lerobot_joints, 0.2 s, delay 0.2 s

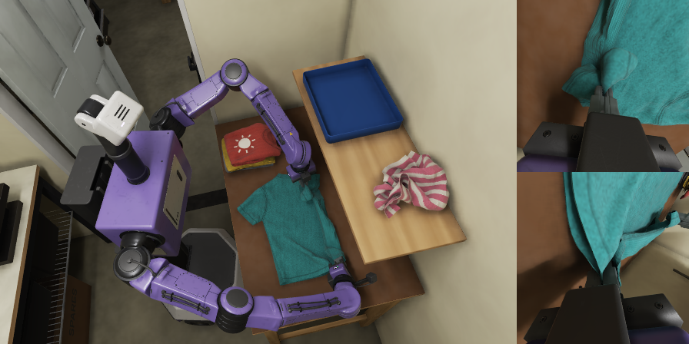R joints 86 25 59 43 13 -74 159, 657 -128 29, 4 80 -60, -48 54 69, 7. L joints 114 32 54 97 -56 -76 14, 540 151 74, 11 3 -99, -90 -43 -11, 4. Torso joints 719. Base. Camera 490 -502 1223, -9 52 -85, 100 4 -8
{"right_j1.pos": 86.2, "right_j2.pos": 24.8, "right_j3.pos": 59.1, "right_j4.pos": 43.1, "right_j5.pos": 12.5, "right_j6.pos": -73.7, "right_j7.pos": 159.1, "right_grip.pos": 8, "left_j1.pos": 114.4, "left_j2.pos": 32.3, "left_j3.pos": 54.0, "left_j4.pos": 97.0, "left_j5.pos": -56.3, "left_j6.pos": -75.8, "left_j7.pos": 13.5, "left_grip.pos": 5, "t1.pos": 719.2, "forward.pos": 0.0, "left.pos": 0.0, "turn_left.pos": 0.0}

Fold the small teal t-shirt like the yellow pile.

{"right_j1.pos": 87.9, "right_j2.pos": 23.9, "right_j3.pos": 55.0, "right_j4.pos": 43.7, "right_j5.pos": 14.6, "right_j6.pos": -71.6, "right_j7.pos": 172.5, "right_grip.pos": 8, "left_j1.pos": 110.6, "left_j2.pos": 31.4, "left_j3.pos": 53.4, "left_j4.pos": 96.1, "left_j5.pos": -54.0, "left_j6.pos": -74.7, "left_j7.pos": 17.3, "left_grip.pos": 7, "t1.pos": 719.1, "forward.pos": 0.0, "left.pos": 0.0, "turn_left.pos": 0.0}
